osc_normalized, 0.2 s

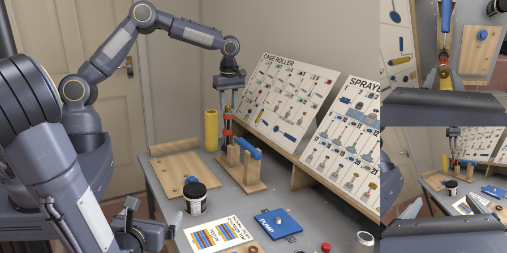R 348 -215 954, 25 93 -26, 97 -26 0, 110. L 585 277 1040, -1 0 -100, -96 -29 1, 36. Base. Camera 441 -776 1424, 0 92 -40, 100 -1 -3

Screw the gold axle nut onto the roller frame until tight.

[0.000, 0.000, 0.000, 0.000, 0.000, 0.000, -1.00, -0.002, -0.003, -0.002, 0.011, -0.006, 0.699, 0.35, 0.000, 0.000, 0.000]
